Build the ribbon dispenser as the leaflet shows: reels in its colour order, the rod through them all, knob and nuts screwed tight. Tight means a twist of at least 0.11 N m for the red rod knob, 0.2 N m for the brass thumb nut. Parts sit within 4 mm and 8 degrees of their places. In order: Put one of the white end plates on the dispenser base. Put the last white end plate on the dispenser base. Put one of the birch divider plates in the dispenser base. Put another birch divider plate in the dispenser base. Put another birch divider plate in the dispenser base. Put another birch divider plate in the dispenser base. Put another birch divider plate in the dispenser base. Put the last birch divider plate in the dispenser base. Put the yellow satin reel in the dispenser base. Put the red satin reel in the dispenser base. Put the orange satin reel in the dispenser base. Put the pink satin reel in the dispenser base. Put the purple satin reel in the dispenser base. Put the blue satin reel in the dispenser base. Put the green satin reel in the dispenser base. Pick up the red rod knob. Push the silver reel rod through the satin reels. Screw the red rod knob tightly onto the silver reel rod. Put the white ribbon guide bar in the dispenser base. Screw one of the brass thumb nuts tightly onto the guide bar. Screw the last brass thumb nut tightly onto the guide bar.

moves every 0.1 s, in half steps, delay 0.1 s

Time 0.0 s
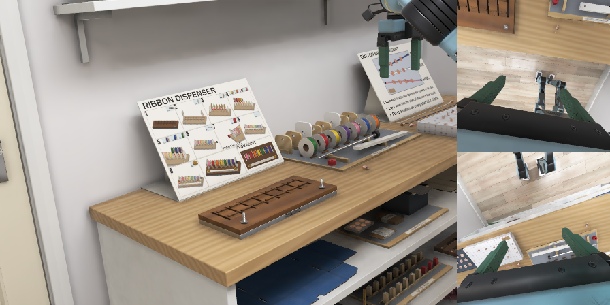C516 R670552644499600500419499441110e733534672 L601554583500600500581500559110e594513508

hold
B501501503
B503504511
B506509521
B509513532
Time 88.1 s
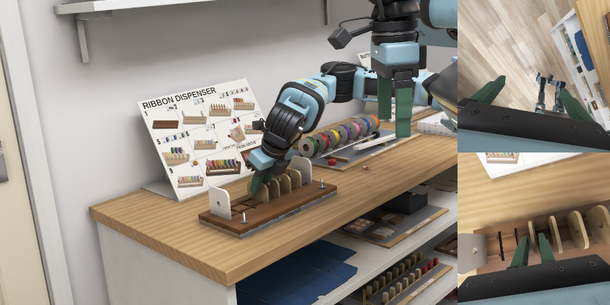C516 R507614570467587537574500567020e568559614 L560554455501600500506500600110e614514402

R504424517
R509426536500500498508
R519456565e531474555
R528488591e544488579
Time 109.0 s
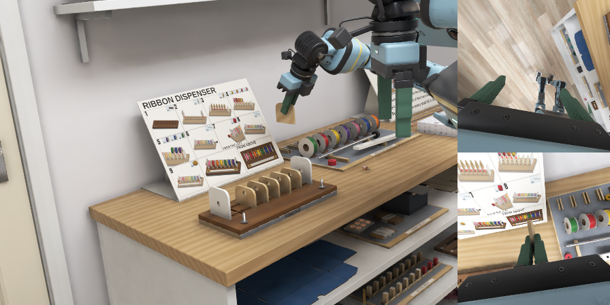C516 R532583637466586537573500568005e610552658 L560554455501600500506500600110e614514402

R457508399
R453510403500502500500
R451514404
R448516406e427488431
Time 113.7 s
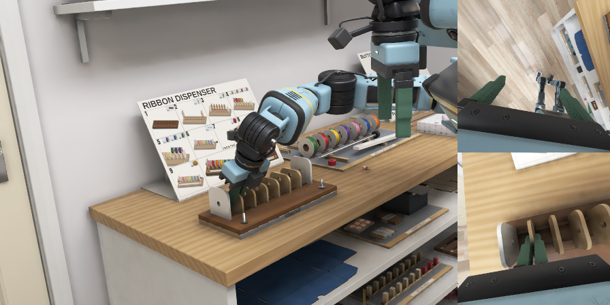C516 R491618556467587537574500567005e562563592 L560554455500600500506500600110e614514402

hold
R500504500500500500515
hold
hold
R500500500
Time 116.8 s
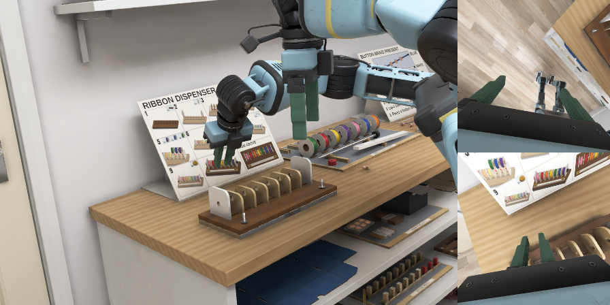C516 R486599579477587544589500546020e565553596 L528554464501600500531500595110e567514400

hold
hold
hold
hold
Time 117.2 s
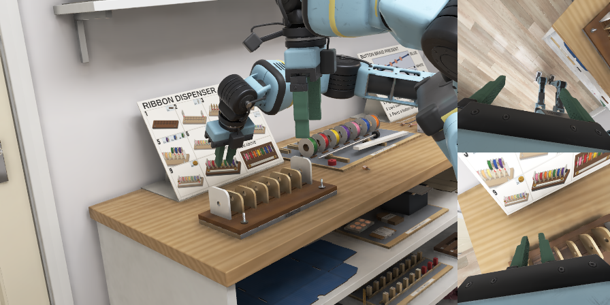C516 R487599579477587544589500547020e565553596 L528554464501600500531500595110e567514400

hold
R507500507500496498500
R514502518501492496500
R526502534501486492500
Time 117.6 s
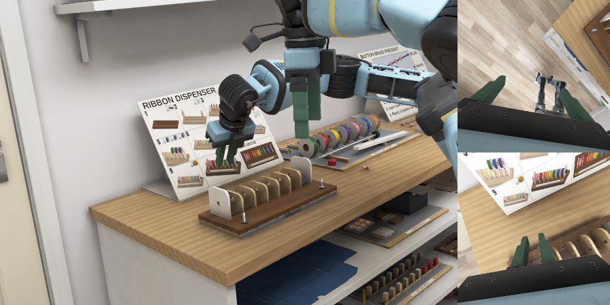C516 R488599581477587544587499549020e566553598 L528554464501600500531500595110e567514400

R538502550502480488500
R552502564502474486500
R560504575500470484540
R564504579500466482540
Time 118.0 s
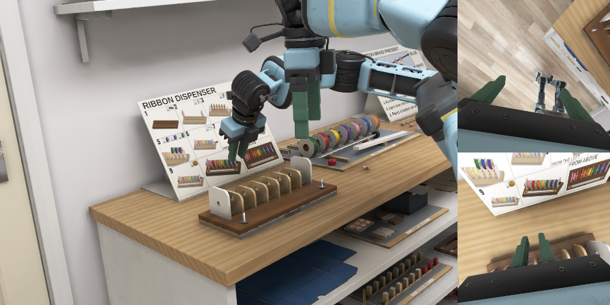C516 R498600594477588541576490564030e575552615 L528554464501600500531500595110e567514400

R562504579500466482540
R562504579502466482535
R564502579502466482500
R564502579500466482500e576500563
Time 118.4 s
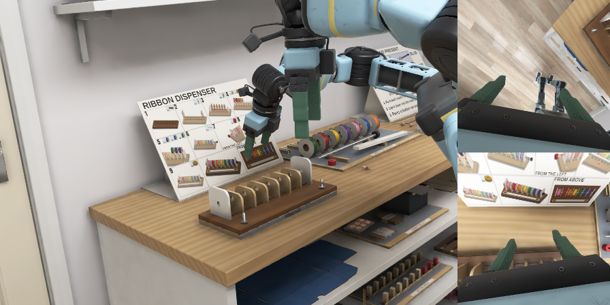C516 R510601609478590537558481580079e586553628 L528554464501600500531500595110e567514400

R561504581500464484500e579498557
R561504581500464484500e578504551
R564502579500464484500
R564504579502464486500
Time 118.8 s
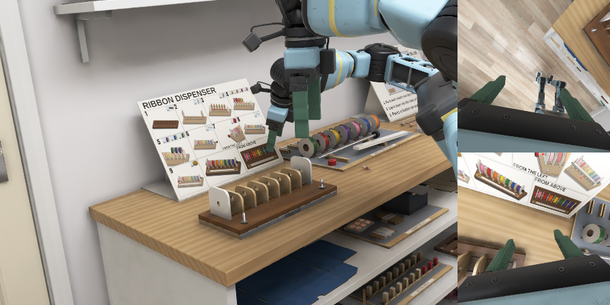C516 R526601629480593531528475593080e607554643 L528554464501600500531500595110e567514400

R562504579502464488500
R562504579500464486500
R562502579500464486500
R562502579500464488500
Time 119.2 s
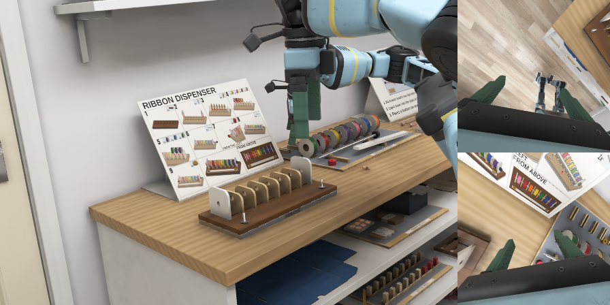C516 R538602644482594527503473596080e620557648 L528554464501600500531500595110e567514400

R562502579502464488500
R562502579502464488500
R562502579499464490500
R561504581499462490500
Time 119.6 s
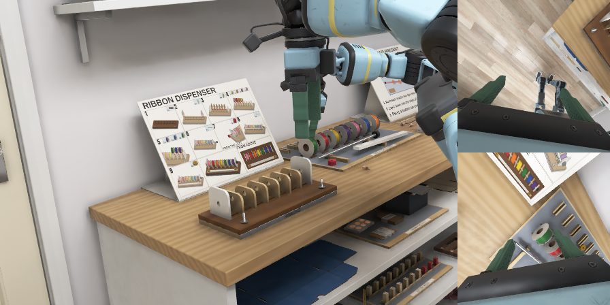C516 R551602661483596523475473593080e635561652 L528554464501600500531500595110e567514400

R561504581499462490500
R562502579499462490500
R560502577501464492500
R553502568501468492500
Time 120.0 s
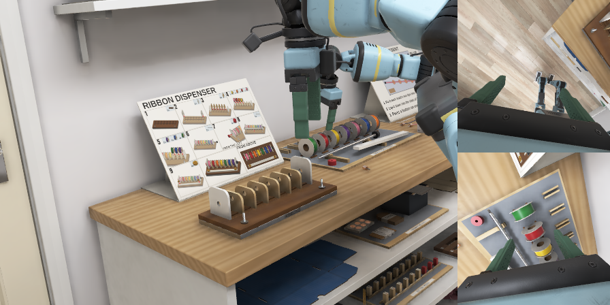C516 R567603681484597517446477581080e649565652 L528554464501600500531500595110e567514400

R543502554501474494500
R529502538501482496500
R519502525500488498500
R509500511500494498500
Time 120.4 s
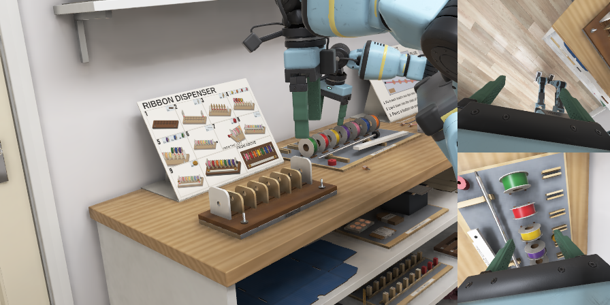C516 R574604690485598515433479572080e652566652 L528554464501600500531500595110e567514400

hold
hold
hold
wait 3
R498500500
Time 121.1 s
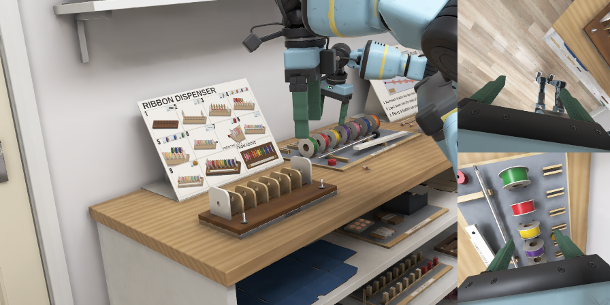C516 R574603690486598515433479571080e652566652 L528554464501600500531500595110e567514400

hold
hold
hold
R500508498
R502520498
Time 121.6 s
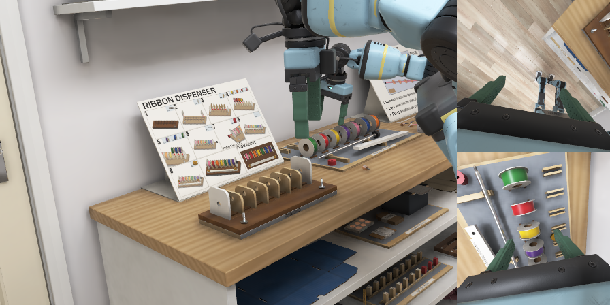C516 R574604690486598515433479571080e652566652 L528554464501600500531500595110e567514400

R506540499
R506554499500498502500
R502558500
R495554503
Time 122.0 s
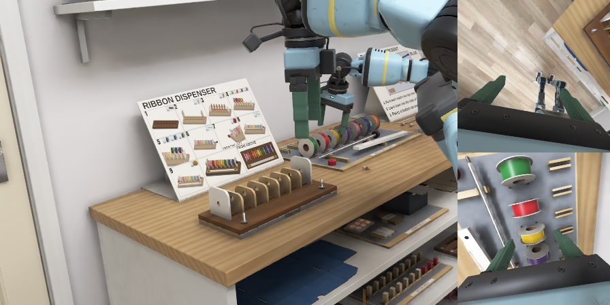C516 R575613690485598515432479571080e654568652 L528554464501600500531500595110e567514400

R495542505
R495526503
R498512502
hold
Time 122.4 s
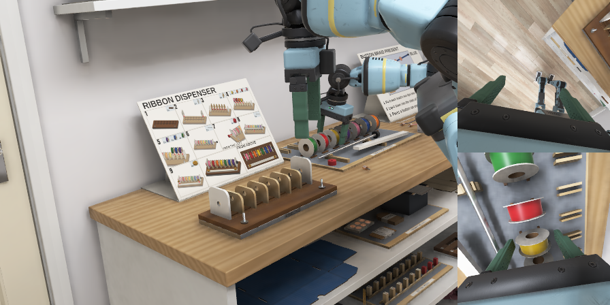C516 R574621691485598515432479570080e653569652 L528554464501600500531500595110e567514400

hold
R500500500500500500470
hold
hold
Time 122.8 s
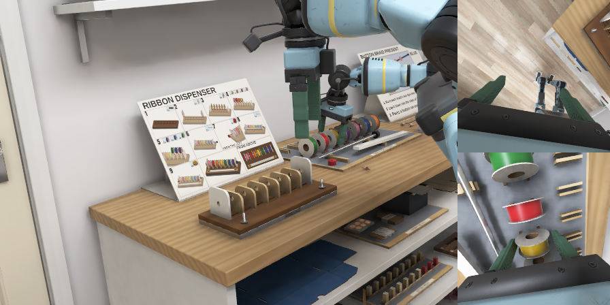C516 R574621691485598515432479570062e653569652 L528554464501600500531500595110e567514400

hold
hold
R500490500
R500476500
R500454500e496486499 Le500500500
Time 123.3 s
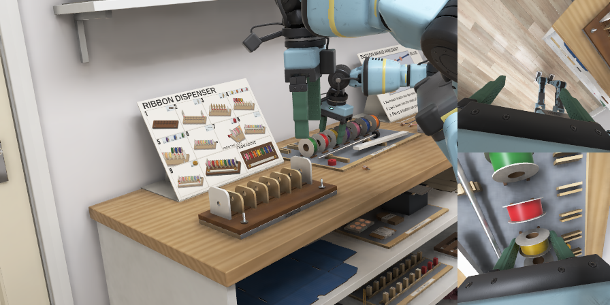C516 R574619691485598515432479570062e653569652 L528554464501600500531500595110e567514400

R498434500
R498426500
R500432500
R502448502
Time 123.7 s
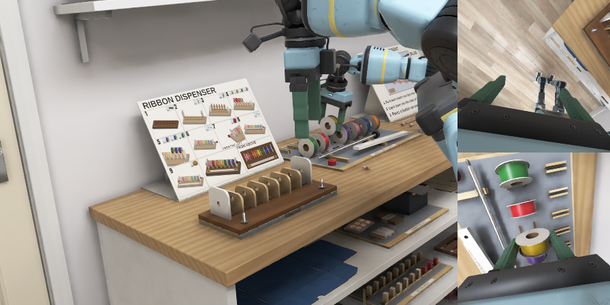C516 R574606690485598515432479570062e652565652 L528554464501600500531500595110e567514400

R500466500
R500484500
hold
hold
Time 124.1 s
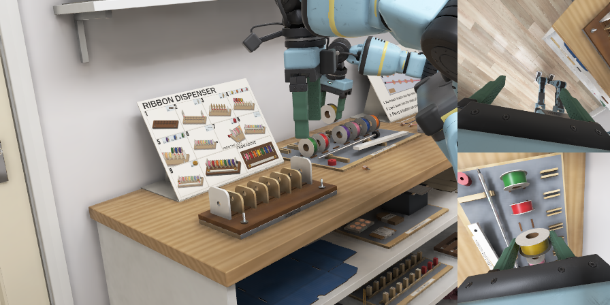C516 R574599691485598515432479571062e651565652 L528554464501600500531500595110e567514400

hold
R495500491
R489500480
R481498463
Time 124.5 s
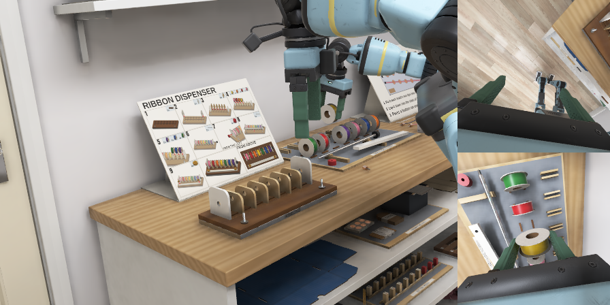C516 R573599689485598515432479571062e651564652 L528554464501600500531500595110e567514400

R473498448
R463498430
R455496417
R452496411498502498500e470482498
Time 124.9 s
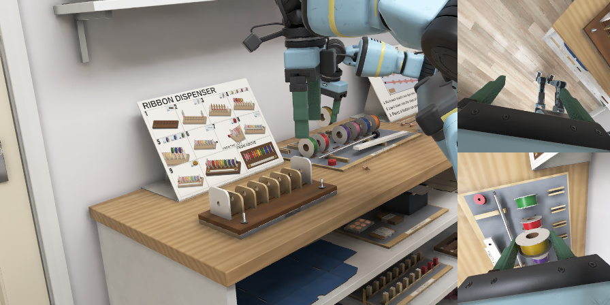C516 R565599674485598515432478571062e647564652 L528554464501600500531500595110e567514400

R452496407
R452494409500500500500
R450498406500500500500
R450496408
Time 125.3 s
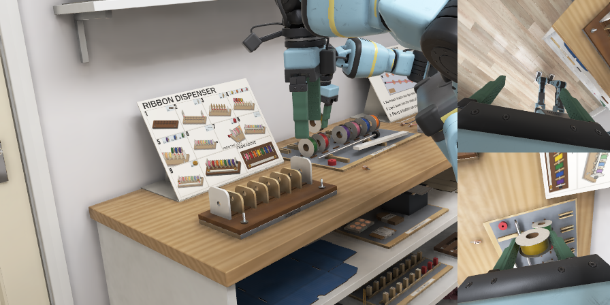C516 R554598654485598515433479571062e638560652 L528554464501600500531500595110e567514400

R450496408
R450496408e441478488
R452496409e438474483
R452496407500502500500e430476478
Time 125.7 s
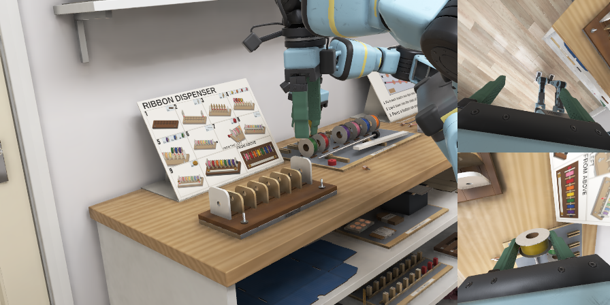C516 R543597634485598515433479571062e624555649 L528554464501600500531500595110e567514400

R450496408e427478474
R450496410e427480470
R450496408e424482463
R450496408e427484460
